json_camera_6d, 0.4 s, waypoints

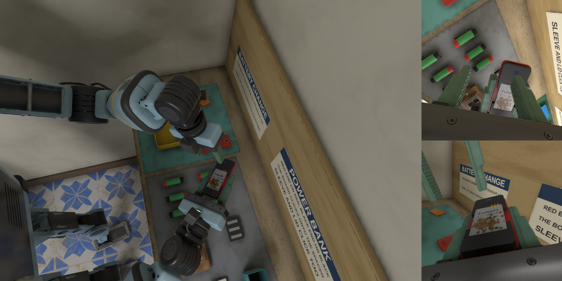R 27 94 655, 45 -79 41, 85 25 -47, 46. L -4 36 647, 28 55 79, 85 24 -47, 56. Base. Camera 797, 7 -42 -90
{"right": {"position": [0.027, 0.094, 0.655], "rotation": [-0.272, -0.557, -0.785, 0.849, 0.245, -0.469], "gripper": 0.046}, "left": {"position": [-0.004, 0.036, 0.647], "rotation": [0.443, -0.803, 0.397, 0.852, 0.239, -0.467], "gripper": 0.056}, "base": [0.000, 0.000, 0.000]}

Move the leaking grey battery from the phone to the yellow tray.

{"right": {"position": [0.027, 0.094, 0.655], "rotation": [-0.272, -0.557, -0.785, 0.849, 0.245, -0.469], "gripper": 0.037}, "left": {"position": [0.007, 0.082, 0.615], "rotation": [0.442, -0.804, 0.398, 0.853, 0.239, -0.465], "gripper": 0.056}, "base": [0.000, 0.000, 0.000]}
